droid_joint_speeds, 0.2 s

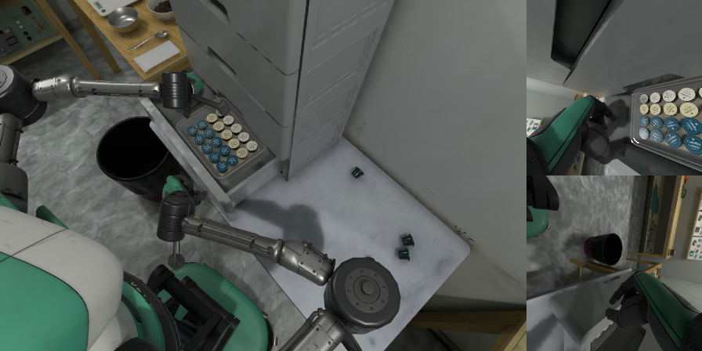R joints 94 20 -96 128 48 -66 -9, 350 105 172, 68 -5 -73, -27 91 -31, 0, tips 15 35 125, 16 58 125, 6 43 74, -10 40 66, -21 39 60. L joints 101 55 -93 111 51 -99 72, 522 279 216, -13 31 -94, -91 -42 -1, 27, tips 15 -18 124, 15 -76 125, 6 -44 74, -10 -40 66, -22 -39 59. Torso joints 234. Base. Camera 235 -205 850, 33 28 -90, 60 -80 -3

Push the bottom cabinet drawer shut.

[-0.20, -0.33, -0.28, -0.32, -0.34, 0.13, -0.10, 1.00, 0.000, 0.000, 0.000, 0.000, 0.000, 0.000, 0.000, 0.000, 0.000, 0.000, 0.000, 0.000, 0.000, 0.000, 0.000, 0.00, 0.00, 0.00, 0.01, 0.00, 0.00, 0.01, 0.72, 0.000, 0.000, 0.000, 0.000, 0.000, 0.000, 0.000, 0.000, 0.000, 0.000, 0.000, 0.000, 0.000, 0.000, 0.000, 0.001, 0.000, 0.000, 0.00]
